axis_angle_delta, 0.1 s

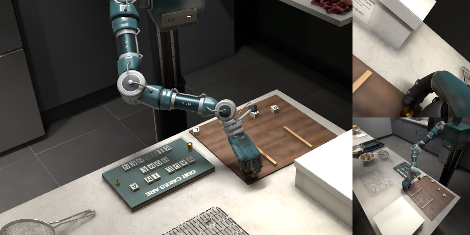R 590 91 27, 0 1 -100, 96 29 1, 22, tips 15 28 124, 24 65 125, 6 65 126, -10 40 66, -22 39 59. Base. Camera 1938 -491 1268, -80 20 -57, 29 95 -7

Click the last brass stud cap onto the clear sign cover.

position: 0.0 0.0 0.0; gripper: 1.5; thumb: 0.0 0.4 0.0; index: 0.0 -0.5 0.0; middle: 0.0 -0.6 0.0; ring: 0.0 0.0 0.0; little: 0.0 0.0 0.0
base: 0.0 0.0 0.0
